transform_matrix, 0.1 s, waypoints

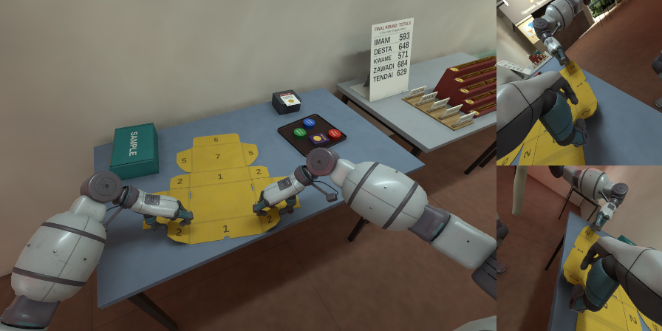R 542 -168 49, 0 12 -99, 2 99 12, 24, tips 24 26 133, 25 87 135, 9 54 93. L 551 152 49, 1 -13 -99, 1 99 -13, 24, tips 24 -27 133, 25 -87 135, 9 -54 93. Base. Head -10 47. Camera 130 -14 749, 67 -12 -73, -17 -98 0
right matrix: -1.000 0.019 0.003 0.542 0.019 0.992 0.121 -0.168 -0.001 0.121 -0.993 0.049; gripper: 0.024; thumb: 0.024 0.026 0.133; index: 0.025 0.087 0.135; middle: 0.009 0.054 0.093
left matrix: -1.000 0.010 0.010 0.551 0.009 0.991 -0.135 0.152 -0.012 -0.135 -0.991 0.049; gripper: 0.024; thumb: 0.024 -0.027 0.133; index: 0.025 -0.087 0.135; middle: 0.009 -0.054 0.093
base: 0.000 0.000 0.000
head: -0.175 0.821

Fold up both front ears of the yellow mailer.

right matrix: -1.000 0.016 -0.003 0.538 0.015 0.976 0.218 -0.132 0.006 0.218 -0.976 0.061; gripper: 0.013; thumb: 0.024 0.037 0.130; index: 0.024 0.087 0.135
left matrix: -1.000 0.014 -0.003 0.554 0.014 0.974 -0.227 0.116 -0.001 -0.227 -0.974 0.062; gripper: 0.013; thumb: 0.025 -0.036 0.131; index: 0.025 -0.088 0.135; middle: 0.009 -0.054 0.092
head: -0.172 0.828
